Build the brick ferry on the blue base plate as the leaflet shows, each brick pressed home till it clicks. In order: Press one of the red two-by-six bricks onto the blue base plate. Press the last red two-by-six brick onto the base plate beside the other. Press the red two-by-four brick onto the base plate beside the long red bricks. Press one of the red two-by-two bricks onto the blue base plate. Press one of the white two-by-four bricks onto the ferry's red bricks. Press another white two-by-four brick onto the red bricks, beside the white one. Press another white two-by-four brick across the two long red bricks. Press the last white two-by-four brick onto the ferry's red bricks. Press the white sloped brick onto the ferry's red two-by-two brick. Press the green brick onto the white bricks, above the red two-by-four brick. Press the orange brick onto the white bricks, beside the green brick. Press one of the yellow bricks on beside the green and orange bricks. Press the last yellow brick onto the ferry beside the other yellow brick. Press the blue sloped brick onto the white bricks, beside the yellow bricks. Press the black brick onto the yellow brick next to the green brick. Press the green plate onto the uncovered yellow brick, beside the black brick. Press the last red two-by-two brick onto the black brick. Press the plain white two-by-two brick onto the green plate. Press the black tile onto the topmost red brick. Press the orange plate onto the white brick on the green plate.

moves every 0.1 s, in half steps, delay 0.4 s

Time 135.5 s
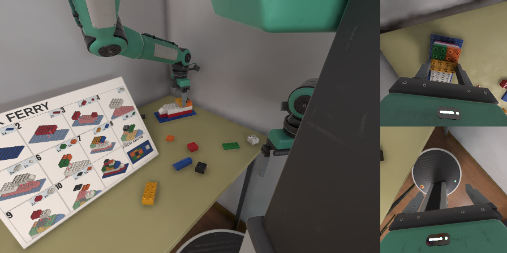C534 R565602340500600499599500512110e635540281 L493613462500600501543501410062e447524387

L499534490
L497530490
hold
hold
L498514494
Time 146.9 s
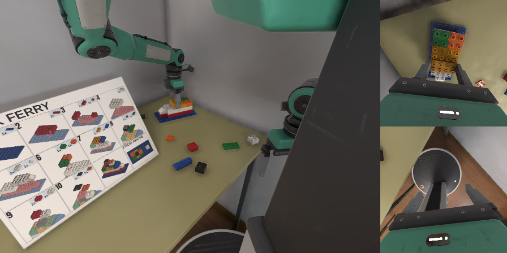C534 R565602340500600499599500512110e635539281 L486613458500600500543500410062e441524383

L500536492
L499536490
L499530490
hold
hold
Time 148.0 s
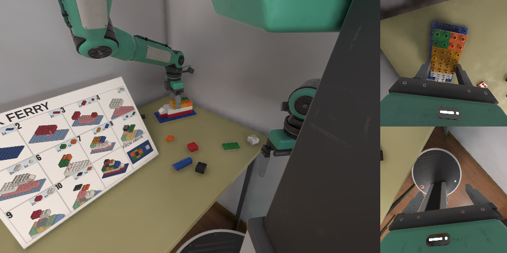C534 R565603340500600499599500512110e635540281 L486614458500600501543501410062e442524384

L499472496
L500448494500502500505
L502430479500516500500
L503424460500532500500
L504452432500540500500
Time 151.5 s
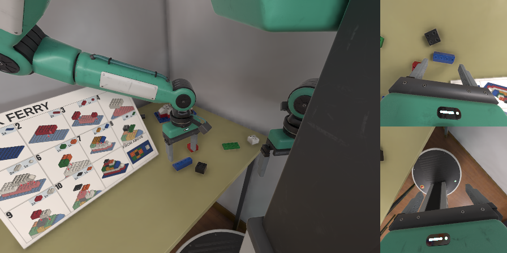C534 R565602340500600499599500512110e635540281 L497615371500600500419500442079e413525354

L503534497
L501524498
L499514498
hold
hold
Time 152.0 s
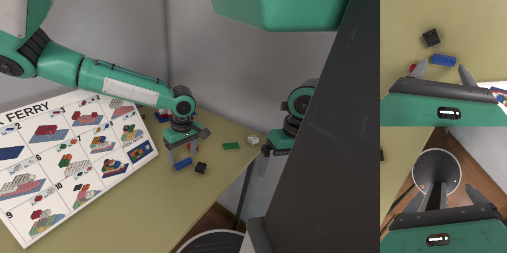C534 R565602340500600499599500512110e635540281 L498621371500600500419500442079e415527354

L501498498500500500468
hold
hold
hold
hold
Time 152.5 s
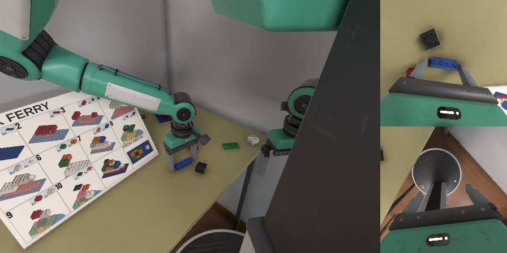C534 R565602340500600499599500512110e635540281 L498625371500600500419500442079e416528354

hold
L500474500
L501446502500498500500
L500424506500486500500
L497410513500472500500
L493408527500464500500
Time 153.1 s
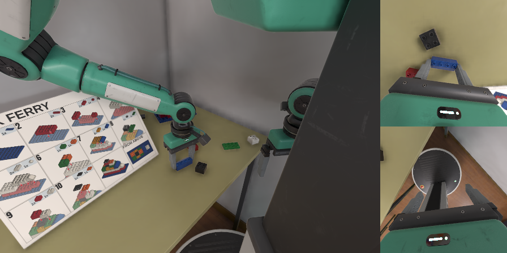C534 R565602340500600499599500512110e635540281 L498624371500600500419500442062e416528354

L489416544500460500500
L485440566498458501500
L482464586500460500500
L479482595501460502500
L477494596501460502500
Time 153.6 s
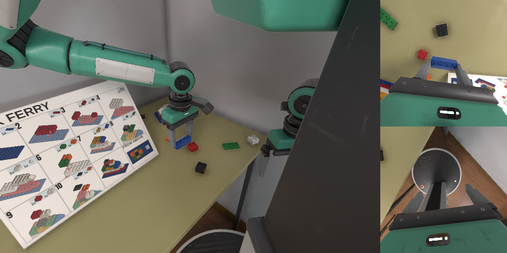C534 R565602340500600499599500512110e635540281 L496602376501600500433501425062e410521354

L479500595502458499500
L479500595502458499500
L477498596502460499500
L477498596502460501500
L477500596501460502500e527500536
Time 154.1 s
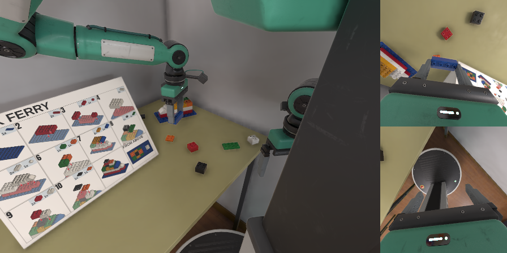C534 R565602341500600499599500512110e635540281 L491595401500600499468499405062e410518359

L477500596500460500500e530498540
L479500595502460499500
L479504595502460501500
L479518589501460502500
L480530578502464499500
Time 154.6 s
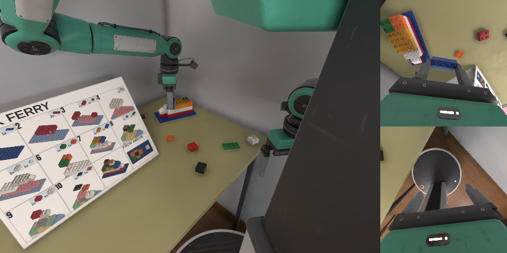C534 R565602340500600499599500512110e635540281 L484596428500600499507499400062e416518367

L487540551502476499500
L494542522502490501500
L497526505
hold
L501498498
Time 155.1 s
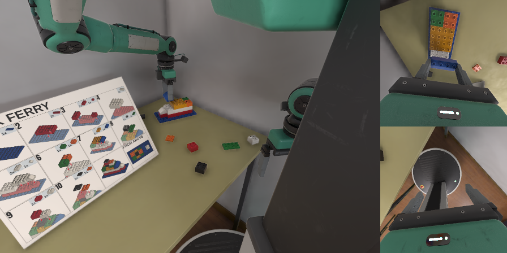C534 R565602341500600499599500512110e635539281 L478601453501600499542499409062e427520377

hold
hold
hold
L502506499
L502516499
L502524499
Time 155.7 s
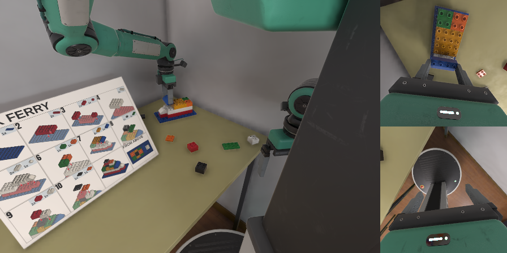C534 R565602340500600499599500512110e635539281 L478606454500600500544500410062e431522379

L502526499
L504518499
L502508499
hold
hold
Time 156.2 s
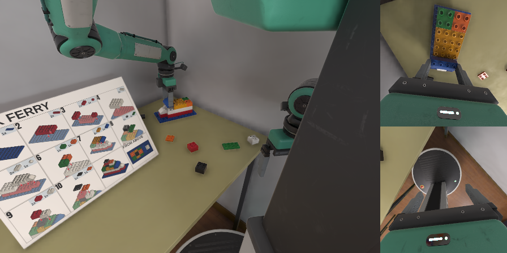C534 R565602340500600499599500512110e635539281 L478610455500600500544500410062e433523379

hold
hold
L501498498
hold
L501496496
hold
L499498498
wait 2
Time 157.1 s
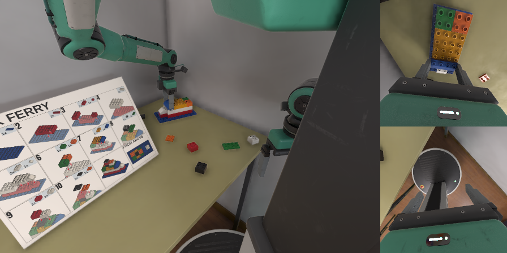C534 R565602340500600499599500512110e635539281 L478612455500600500544500410062e435524379

hold
L500500500
hold
L501500498
L501500498
L501502498
L499510496
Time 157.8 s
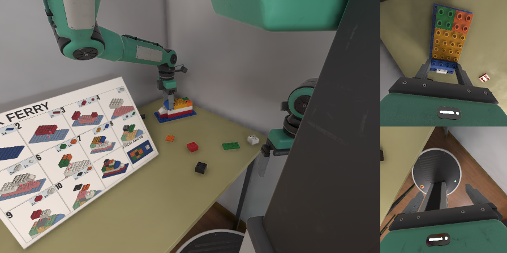C534 R565602340500600499599500512110e635539281 L478613455500600500544500410062e435524379

L498518494
L498528492
L498536492
L497532490
hold
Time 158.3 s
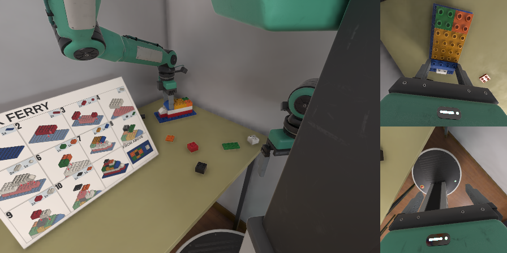C534 R565602340500600499599500512110e635539281 L478613455500600500543500410062e435524379

hold
L498514494
L501502496496500501512
L501498498
hold
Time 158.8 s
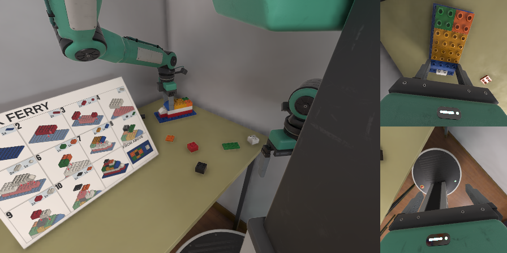C534 R565602340500600500599500512110e635539281 L478614455500600501543501410063e436525379

hold
L501492496
L499470498e484484502
L501442498502502499473
L505416488500510500500
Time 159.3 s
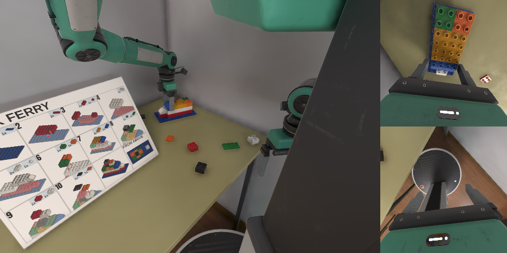C534 R565602341500600499599500512110e635540281 L478615455500600500543500410074e436525379

L510404475500518500500
L518412453500522500500
L528432430498524501500
L536466411498524501500
L539498402500524500500e473504468
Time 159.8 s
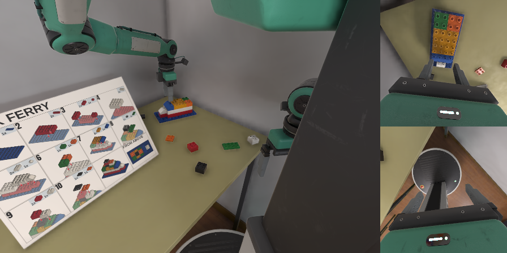C534 R565602341500600499599500512110e635539281 L479603454500600500540500409051e430521379

L542516397500524500500
L542520397498524501500
L541522400498524499500
L541522400499524498500
L541522400500524500500
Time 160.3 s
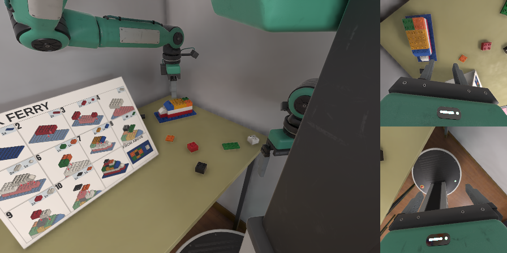C534 R565602340500600499599500512110e635539281 L488590431500600501517501401047e419517372

L541522400498524501500
L541522400498524501500
L539524400500524500500
L539524400500524500500
L539526402500524500500e517524485
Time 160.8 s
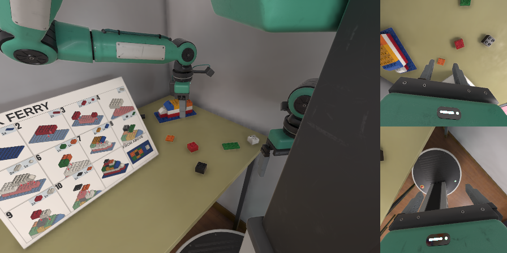C534 R565602340500600499599500512110e635540281 L499596404500600500494500400047e417522363

L538536406500524500500
L536546413498522501500
L525554439498514501500
L514552467500508500500
L505532486
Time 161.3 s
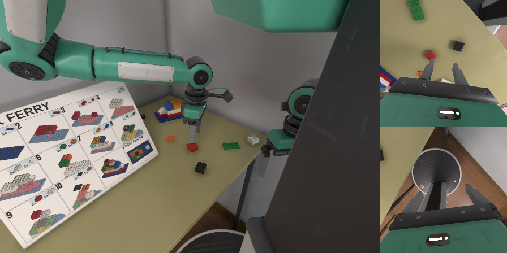C534 R565602340500600499599500512110e635540281 L509603376500600500471500404047e419529357

L501510496
hold
hold
L502516499
L502534499
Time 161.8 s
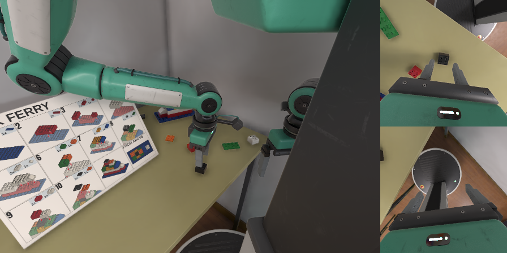C534 R565602340500600499599500512110e635540281 L514615365500600500461500408047e425536353

L499538498
L499534498
L499524498
L500512500
L502504499
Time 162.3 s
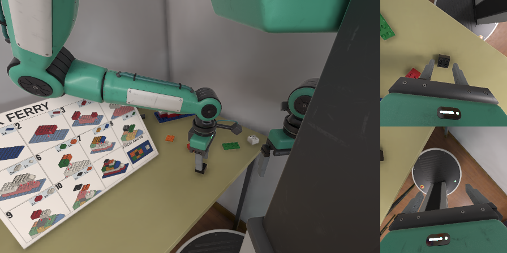C534 R565602340500600499599500512110e635540281 L514620365500600500462500408047e426537352

hold
hold
L499500498500500500468
hold
hold
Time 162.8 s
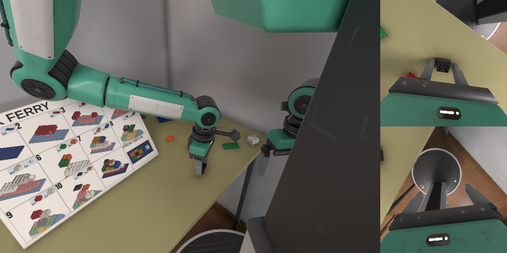C534 R565602340500600499599500512110e635540281 L514625365500600500462500408047e427538351

hold
L502498499
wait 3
L500472500
L501444502500498500500
L498422507500492500500
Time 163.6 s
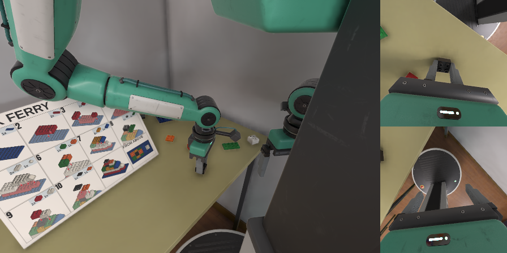C534 R565602340500600499599500512110e635540281 L514625365500600500462500408030e427538351

L495410514500486500500
L494410531500480500500
L491420550500478500500
L486440570500478500500e490474532
L482464586501478502500
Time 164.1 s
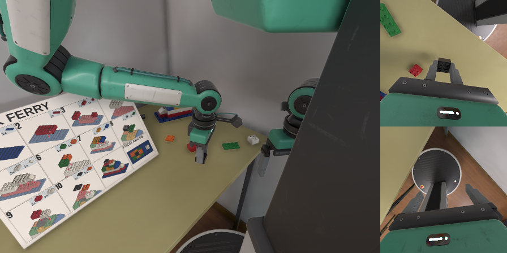C534 R565602340500600499599500512110e635540281 L513611366500600500466500406030e425536352

L479482595500478500500
L479494597500478500500
L477498598502478499500
L479498595502478499500
L479498597500478500500
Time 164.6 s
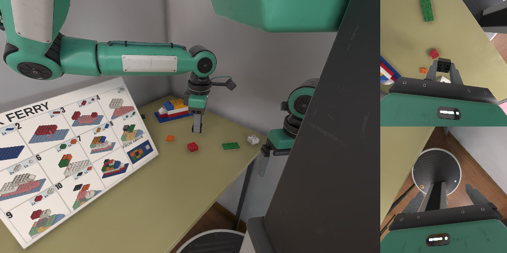C534 R565602341500600499599500512110e635540281 L510595385500600500486500401030e421529359

L479500597501478502500
L479498597502478501500
L479498597502478499500
L479498597502478499500
L479500595500480500500
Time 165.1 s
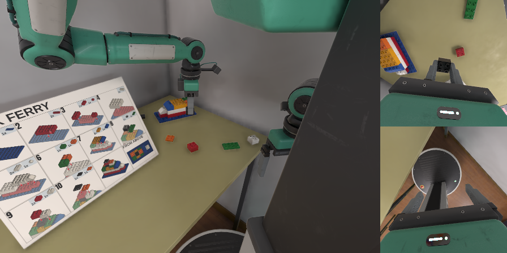C534 R565602340500600499599500512110e635540281 L503595413500600499507499400030e423526366

L479500597500480500500e535484542
L479504597502478501500e539484543
L479516591502478501500
L483530580502480499500
L487538551502488499500
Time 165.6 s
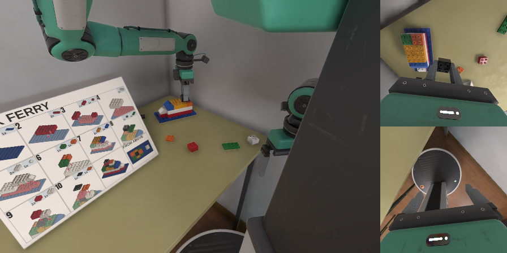C534 R565602340500600499599500512110e635540281 L498595440500600499527499404030e430524376

L492540525502494501500
L498526507
L500508500
hold
hold
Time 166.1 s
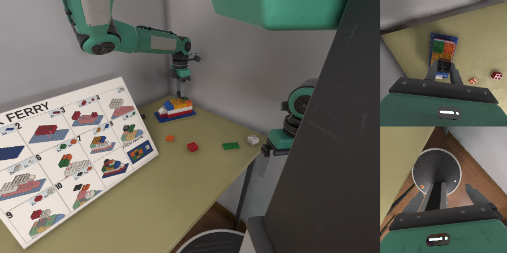C534 R565602341500600499599500512110e635539281 L493603461501600499543499410030e443522386

L501506498
L501514498498502501500
hold
L501500498
hold
hold
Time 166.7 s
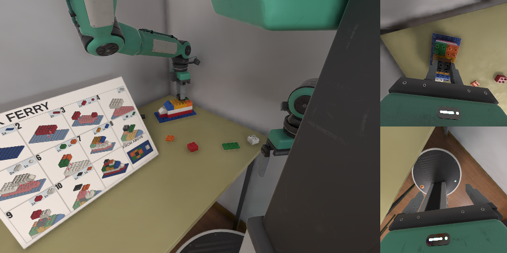C534 R565602340500600499599500512110e635539281 L493606462500600500543500410030e445523386

L499500498
L501502498
hold
L502500499
L499500498
L499502498
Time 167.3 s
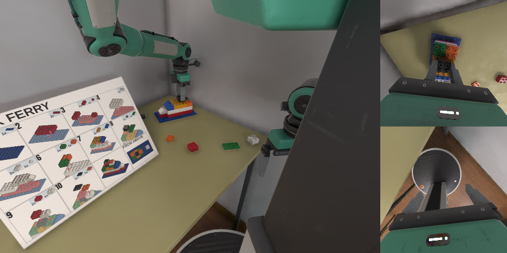C534 R565602340500600499599500512110e635539281 L493608462500600499543499410030e447524386

L499508496
L499512496
L498518494
L498522494
L498522494
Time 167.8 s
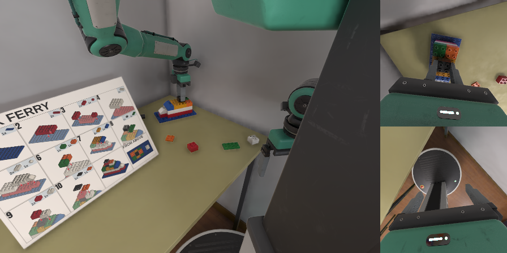C534 R565602340500600499599500512110e635539281 L493608462500600499543499410030e447524386

hold
hold
L499508496
L499502498498500501512
L499500498
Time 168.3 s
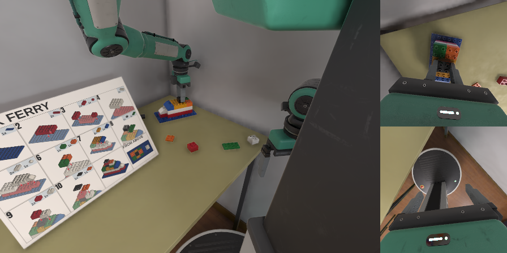C534 R565602340500600499599500512110e635539281 L493609462500600500543500410030e448524386

L501498498500500500500
hold
L501492496
L499474498
L501452498500496500537
L509434487500486500500
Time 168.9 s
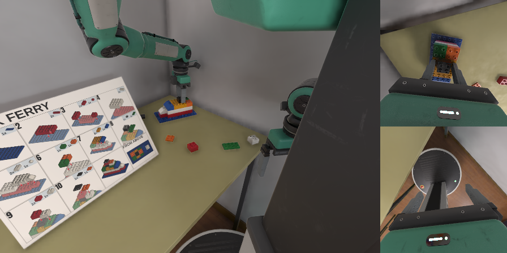C534 R565602341500600499599500512110e635539281 L493609462500600499543499410042e448524386

L517430472500474500500e467488495
L534460451500464500500
L551500430500460500500
L561520421500458500500
L561520421500458500500
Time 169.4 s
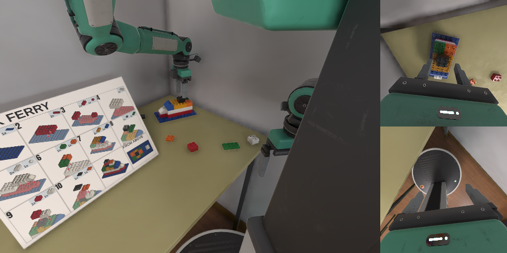C534 R565602341500600499599500512110e635539281 L494600460500600499547499412068e443523386

L561518421500458500500
L561518421500458500500
L562516423500458500500
L562516423500458500500
L561518421500458500500
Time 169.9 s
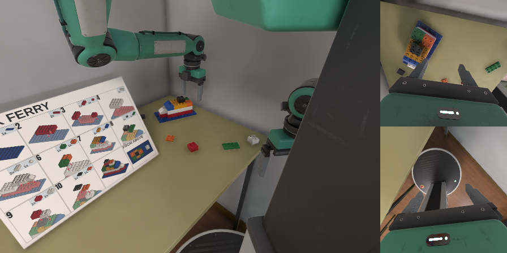C534 R565602340500600499599500512110e635539281 L507598443500600499576500435079e442530378

L561518421500458500500
L560518423501458502500e538536458
L560520425502458501500e540534456
L560526425502458499500e544536450
L557530428500462500500
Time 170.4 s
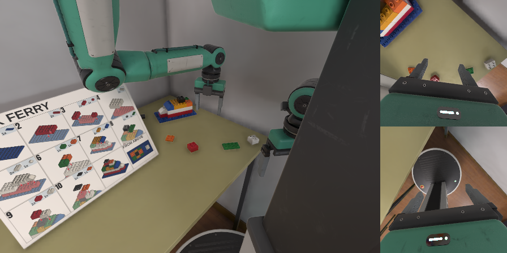C534 R565602340500600499599500512110e635539281 L524603421500600499596500471079e449542366

L543536447500476500500
L528536465500488500500
L512522482
L503506495
hold
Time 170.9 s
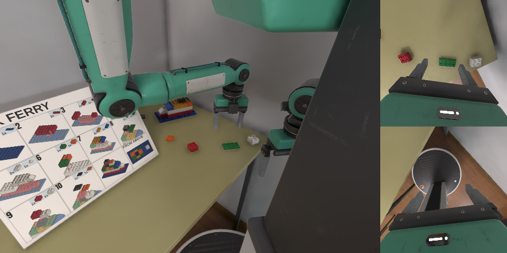C534 R565602340500600499599500512110e635540281 L541610401500600500599500510079e461552353

hold
hold
hold
L499522498
L498542499
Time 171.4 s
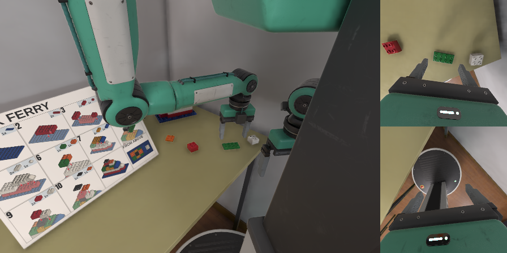C534 R565602341500600499599500512110e635540281 L544615396499600500599501516079e465554349

L499544498
L499536498
L499524498
L499514498
hold
hold
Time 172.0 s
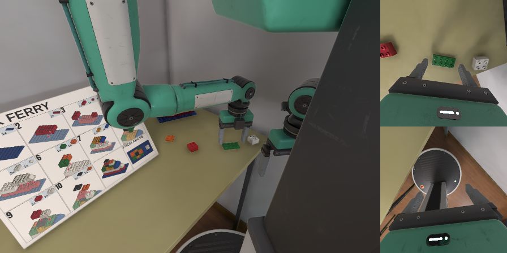C534 R565602341500600499599500512110e635540281 L544622396499600500599501516079e466554348

L499498498501500498468
hold
L499498498500500500500
hold
hold
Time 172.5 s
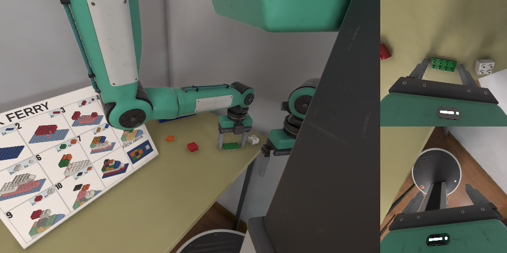C534 R565602341500600499599500512110e635540281 L544626396500600500599501516079e467554348

hold
L500474500
L498444501500502500500e485494513
L492422502500514500500e475488523
L488410508500526500500e472482533
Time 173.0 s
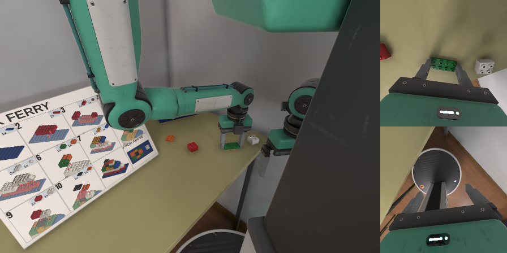C534 R565602341500600499599500512110e635540281 L544626396500600500599500516063e466554347

L481408520500532500500
L469416531498536501500
L453436546498538501500
L440458560498538501500
L432476569500536500500
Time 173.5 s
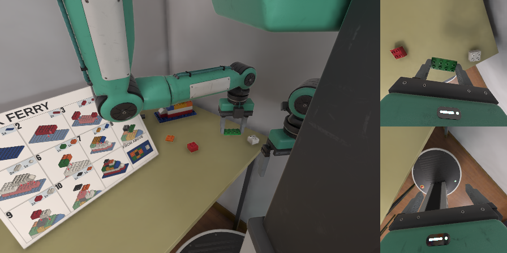C534 R565602340500600499599500512110e635540281 L542608398500600501600500502063e461552352

L430488571500536500500
L430494569500538500500
L430494569500538500500
L430494569501536502500
L430494571500536500500e463456533
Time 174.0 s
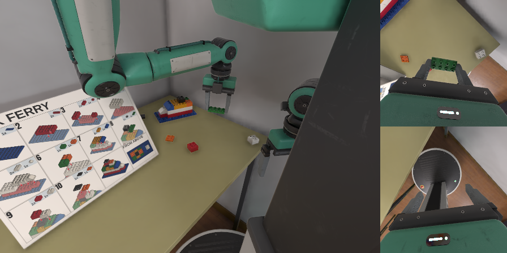C534 R565602341500600499599500512110e635540281 L527595414500600500594500467063e449543364

L430494571500538500500
L430494571500538500500
L430494571502538499500
L430498569502538499500
L433512566500536500500
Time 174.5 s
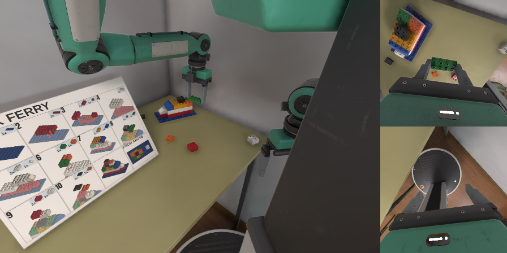C534 R565602340500600499599500512110e635540281 L508594434500600499576500435063e438531373

L441526558500532500500
L463536537502522501500
L482540517502510501500
L495526504
hold
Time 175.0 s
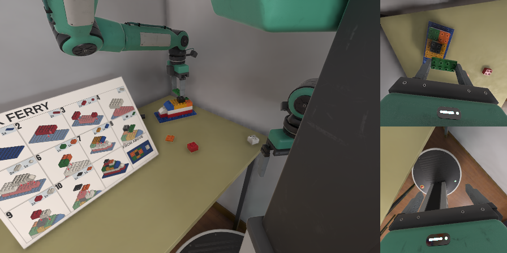C534 R565602340500600499599500512110e635540281 L491595452500600499552499414063e434522380

hold
hold
L499508498
L500518500
L502524499
